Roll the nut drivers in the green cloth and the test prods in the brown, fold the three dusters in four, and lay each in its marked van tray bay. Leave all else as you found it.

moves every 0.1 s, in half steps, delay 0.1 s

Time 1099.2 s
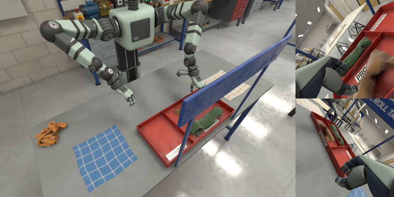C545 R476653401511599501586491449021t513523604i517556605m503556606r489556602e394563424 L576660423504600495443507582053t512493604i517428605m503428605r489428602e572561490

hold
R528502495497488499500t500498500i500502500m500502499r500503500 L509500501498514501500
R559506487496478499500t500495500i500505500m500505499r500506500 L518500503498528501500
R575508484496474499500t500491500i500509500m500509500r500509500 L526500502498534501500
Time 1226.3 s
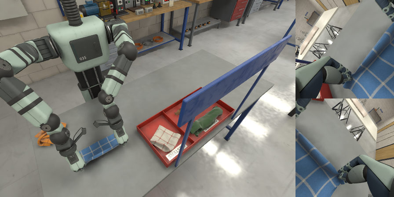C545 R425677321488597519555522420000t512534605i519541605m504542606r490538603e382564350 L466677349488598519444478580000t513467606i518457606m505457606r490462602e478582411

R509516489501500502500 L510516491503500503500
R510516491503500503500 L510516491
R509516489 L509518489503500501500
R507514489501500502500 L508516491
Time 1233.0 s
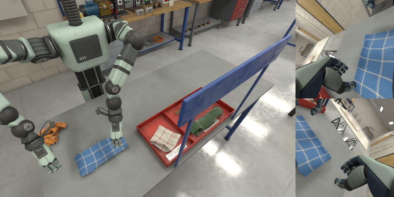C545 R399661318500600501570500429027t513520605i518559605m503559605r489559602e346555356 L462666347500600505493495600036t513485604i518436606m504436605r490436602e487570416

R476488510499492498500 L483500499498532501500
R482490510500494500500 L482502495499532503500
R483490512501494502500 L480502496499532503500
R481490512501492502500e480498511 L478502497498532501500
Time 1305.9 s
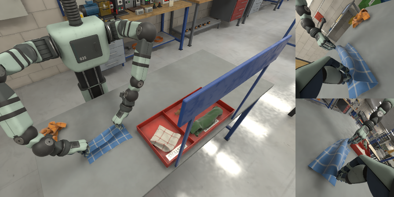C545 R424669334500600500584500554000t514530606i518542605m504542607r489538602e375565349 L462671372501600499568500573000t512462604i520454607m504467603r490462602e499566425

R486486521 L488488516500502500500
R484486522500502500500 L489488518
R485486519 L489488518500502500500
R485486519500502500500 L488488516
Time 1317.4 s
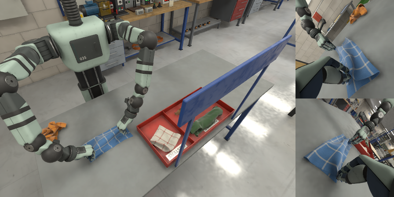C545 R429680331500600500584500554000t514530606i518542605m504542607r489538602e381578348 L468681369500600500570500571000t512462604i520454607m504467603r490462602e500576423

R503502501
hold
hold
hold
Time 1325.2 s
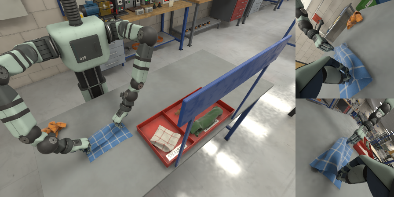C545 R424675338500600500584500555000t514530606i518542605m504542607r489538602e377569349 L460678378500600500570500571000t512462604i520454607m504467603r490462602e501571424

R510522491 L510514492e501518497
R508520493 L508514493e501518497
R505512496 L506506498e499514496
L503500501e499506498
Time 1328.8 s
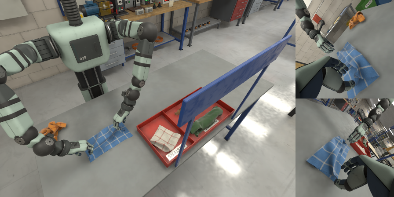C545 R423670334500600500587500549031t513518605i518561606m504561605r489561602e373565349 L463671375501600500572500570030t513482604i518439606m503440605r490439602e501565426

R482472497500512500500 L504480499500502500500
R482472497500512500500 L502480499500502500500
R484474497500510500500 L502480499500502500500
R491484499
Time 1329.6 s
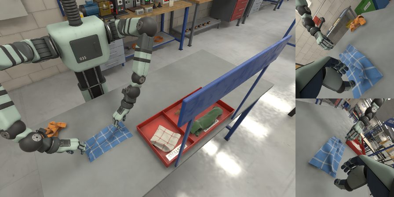C545 R418663332500600501592500540031t513518605i518561606m504561605r489561602e368559351 L464666374501600500573499568030t513482604i518439606m503440605r490439602e500561427

R495500516498524501500t500503499m500500501 L495496510500474500500t500495499i500503499
R494500519500528500500t500508499i500495499m500498500 L494496513500470500500t500499500i500501500
R495498516500528500500t500501500i500499500 L493498511500470500500
R497500516498526501500t500498501 L495498510500470500500
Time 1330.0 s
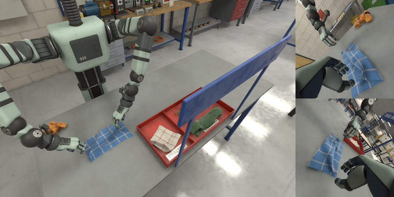C545 R417664334500600500596500526026t513521604i518559605m504561606r489560602e366558352 L463666375501600500562499578026t513479604i518441605m503441605r490441602e500560428

R497500516498526501500i500502500e480498502 L497498509500468500500
R497500516500526500500t500498500e480500502 L497498509498468501500
R497500516499528498500 L493498511498470501500
R495500516498528501500 L493500511500470500500
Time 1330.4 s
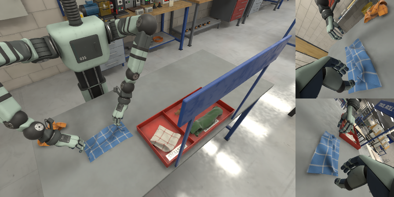C545 R417664337500600500600500504027t513520605i518559605m504559605r489560602e360556353 L462666377500600500539500592028t513481604i518440605m503441605r490441602e499559427

R495500516498526501500 L495500510500470500500
R497500516500526500500 L495498510500470500500
R497502516500526500500 L495500510500470500500
R499504517500526500500 L493502511500470500500
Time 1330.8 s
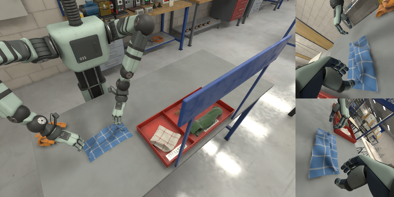C545 R416664340500600500599500483027t513520604i518559605m504559605r489560602e358555353 L461666378500600500517500599028t513481604i518440605m503441605r490441602e495558425

R500506521500526500500 L494506513500470500500
R501508523498526501500 L492508513503470501500
R500508521498526501500 L494508513503470501500e475512481
R502508520500526500500 L494508513500470500500e472514480
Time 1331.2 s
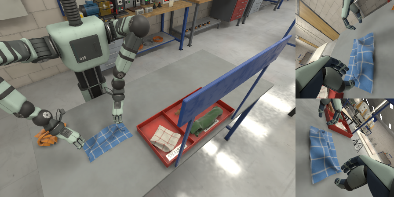C545 R415666344500600499593500464027t513520604i518559605m504559605r489560602e359556353 L459667380499600501495499600028t513481604i518440605m503441605r490441602e490559421

R502508520500526500500 L494508513500470500500
R500506521499524498500 L493508511500472500500
R500506521499526498500 L493508511500472500500
R500508521498526501500 L494506513502470499500
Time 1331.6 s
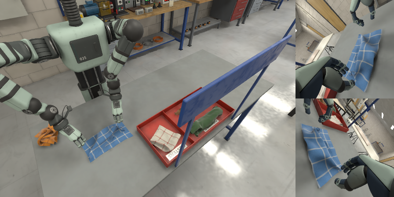C545 R416668348500600500586500448027t513520604i518559605m504559605r489560602e361558352 L458669382499600501475499597028t513481604i518440605m503441605r490441602e484561417

R502508520498526501500 L494506513502470499500e473526481
R502508520500526500500 L493508511500470500500e486538483
R502508520500526500500 L494508513500470500500e487540485
R500510521500526500500 L495506512500470500500e487542487
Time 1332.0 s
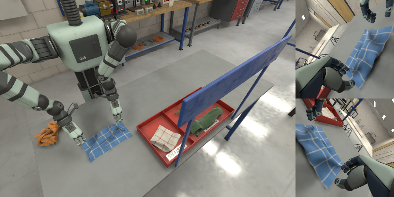C545 R416670351500600500574500432027t513520604i518559605m504559605r489560602e368559351 L456670384499600501455499589028t513481604i518440605m503441605r490441602e478566413

R500508519500524500500 L495506512500472500500e486532490
R501502515500516500500 L496504508499482498500e485518492
hold
hold
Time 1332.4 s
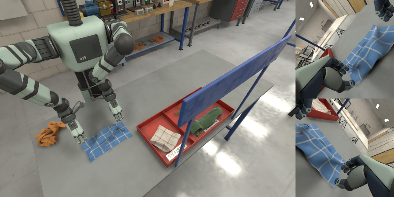C545 R416672355500600500561500421027t513520604i518559605m504559605r489560602e378561351 L455672386499600501438499579028t513481604i518440605m503441605r490441602e475573411

R501500502
R501502502 L499502503
R499510503 L499512503
R497520505 L497522503501502502500
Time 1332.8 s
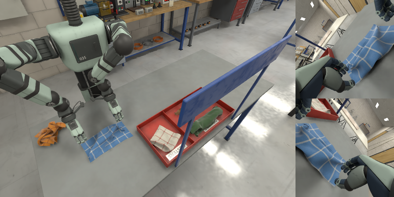C545 R416672355500600500561500421027t513520604i518559605m504559605r489560602e378561351 L455672386500600501438499579028t513481604i518440605m503441605r490441602e475573411

R496524506 L497526503
R496526506 L499526504500502500500
R497526505 L497526503
R498526507498502501500 L495524504
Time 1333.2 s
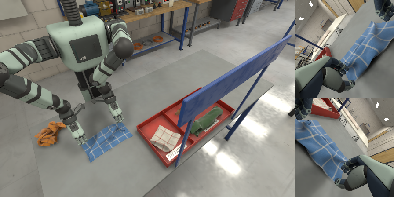C545 R415677355500600500561500421027t513520604i518559605m504559605r489560602e378566349 L454678386499600501439498580028t513481604i518440605m503441605r490441602e474577410

R497528505 L497528503e508538499
R499526504 L501528502e518542505
R501516502 L503516503e517526501
hold
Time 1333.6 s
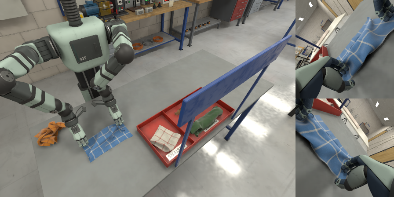C545 R414684356500600499560500420027t513520604i518559605m504559605r489560602e380573348 L454684386499600502440498580028t513481604i518440605m503441605r490441602e475585410

hold
hold
hold
hold
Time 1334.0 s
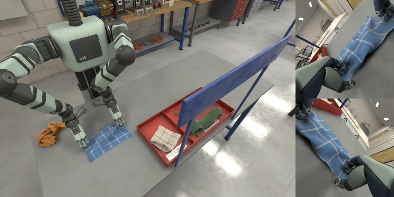C545 R414684356500600499560500420027t513520604i518559605m504559605r489560602e380573348 L454684386499600501440498580028t513481604i518440605m503441605r490441602e476586410

L501500502
R501500504 L501502502
hold
R499502503 L499502504
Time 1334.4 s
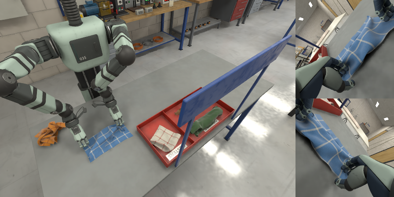C545 R415685356500600499560500420027t513520604i518559605m504559605r489560602e380574348 L454685386499600501440499580028t513481604i518440605m503441605r490441602e475586410

R501502502 L499504504
R501502502 L499504503
hold
hold
Lm500500501
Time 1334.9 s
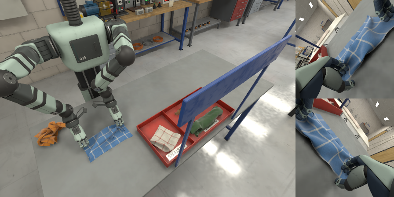C545 R415685356500600499560500420027t513520604i518559605m504559605r489560602e381574348 L454685386500600501440499580027t513481604i518441605m503441605r490441602e475586410

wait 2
Rt500503500i500497500m500497500r500497500 Lt500497500i500504500m500502500r500504500
Rt500505500i500496500m500495500r500495500 Lt500495500i500505500m500505500r500505500
Ri500496500 Li500505500r500505500
Rt500504500i500496500m500495500r500495500 Lt500496500i500505500m500504500r500505500
Rt500504500i500496500m500495500r500495500 Lt500496500i500505500m500504500r500505500
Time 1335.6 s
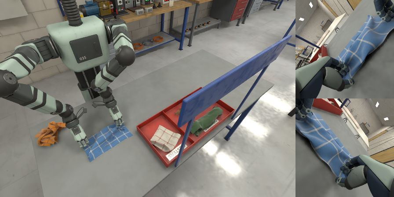C545 R415685356500600499560500420018t513524604i518555605m504554605r489555602e381574348 L454685386500600501440499580017t513476604i518446605m503446605r490446602e475586410

Ri500496500m500495500r500495500 Lt500496500i500505500m500504500r500505500
Rt500504500i500496500m500495500r500495500 Lt500496500i500505500m500504501r500505500
Rt500504500i500496500m500495500r500495500 Lt500496500i500505500m500504501r500505500
Rt500504500i500495500m500495500r500495500 Lt500496500i500505500m500504500r500505500
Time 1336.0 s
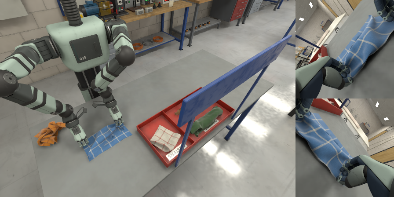C545 R415685356500600499560500420008t513529604i518550605m504548605r489549602e381574348 L454685386500600501440499580007t513472604i518452606m503452605r490453602e475586410

Rt500504500i500495500m500495500r500495500 Lt500495500i500506500m500505500r500506500
Rt500504500i500495500m500495500r500495500 Lt500495500i500506499m500505500r500506500
R499500503t500504500i500495500m500495500r500495500 Lt500494500i500507498m500505500r500506500
Rt500505500i500495500m500495500r500494500 Lt500494500i500506498m500505500
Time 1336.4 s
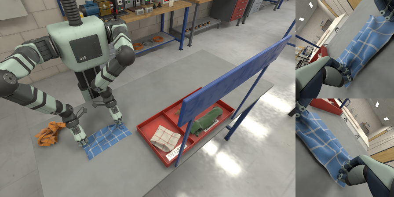C545 R415685356500600499560500420000t513533605i518544606m504542605r489543602e381574348 L454685386499600501440499580000t513468605i518458605m503457605r490459603e475586410

R501502502t500505500i500494499m500495500 Lt500494500m500504500
Rt500506500 Lt500492499m500504500
Rt500507499 Lt501490497m500501499
Rt501513495i499492497m500497498 Lt502480492i498510496m500504498
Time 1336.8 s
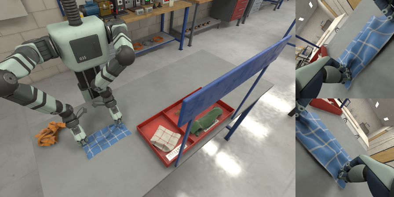C545 R415685356500600499560500420000t512535606i518542606m503538606r489538602e381574348 L454685386499600501440499580000t512465606i518458605m503461605r490462603e475586410

R499502503t503525490i498485493m501493496 Lt504469486i497517492m501508496
Rt504532484i497480490m501491495 Lt504469485i498518491m501509496
L501502504
Li497517491
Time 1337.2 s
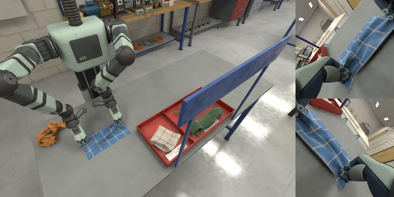C545 R415685356500600499560500420000t511540604i518541605m503537605r489538602e381574348 L454685386499600501440499580000t511459604i518460605m503462605r490462603e475586410

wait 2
R501502502
L499504503
hold
L499502504
hold
